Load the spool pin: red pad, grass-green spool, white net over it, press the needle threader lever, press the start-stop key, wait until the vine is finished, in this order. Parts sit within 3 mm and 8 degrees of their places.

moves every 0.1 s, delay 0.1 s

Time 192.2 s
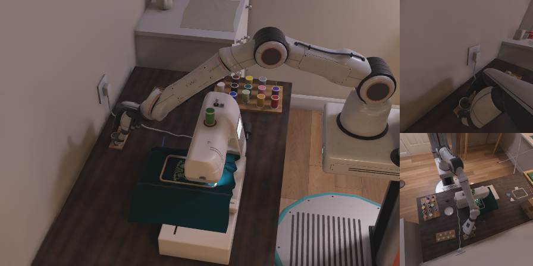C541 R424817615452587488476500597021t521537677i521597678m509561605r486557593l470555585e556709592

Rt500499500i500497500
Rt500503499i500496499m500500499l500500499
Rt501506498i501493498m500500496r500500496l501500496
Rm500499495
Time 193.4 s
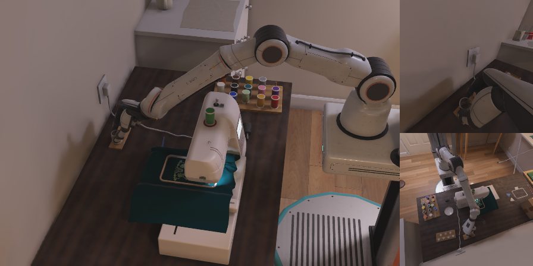C541 R425813616451587488476500597017t521539676i521593678m509561594r486558583l470558575e557707592

R518462493500500498500m500502498r499502498
R529461489500499497500
R537463487499499497500
R540465487499499497500
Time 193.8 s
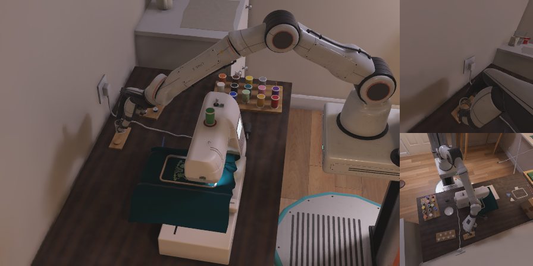C541 R432798612453587488476500597018t521539676i521593678m510563591r486559582l469558574e564692591

R540466486500498497500
R540466486500498497500
R540466487
R540467488499498498500
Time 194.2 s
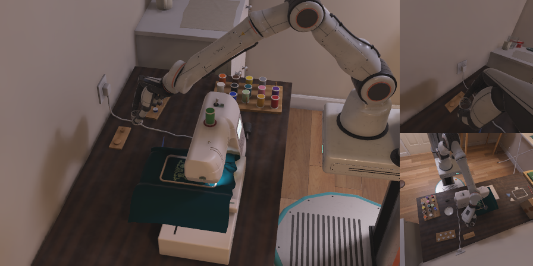C541 R449783606455588487474501597018t521539676i521593678m510564591r486560581l469558574e579674589

R541467488
R541469488500498498500
R542469487500498498500
R542470488500498499500
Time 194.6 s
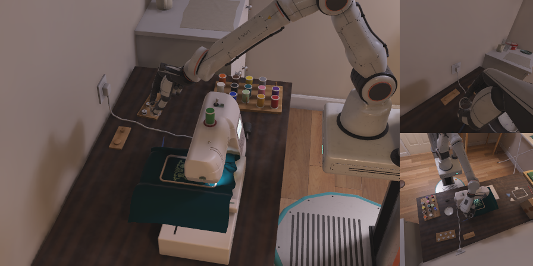C541 R464771602456588486472501596018t521539676i521593678m510564591r486560581l469558574e597661588

R543470489500497500500
R543470489500497500500
R543471488500497500500
R544472488500497500500
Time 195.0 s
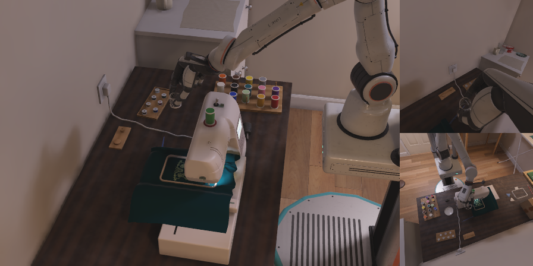C541 R484756596455588485469500595018t521539676i521593678m510564591r486560581l469558574e618653589

R545473487500497500500
R545474487499497501500
R540480487499496501500
R534486488499496500500
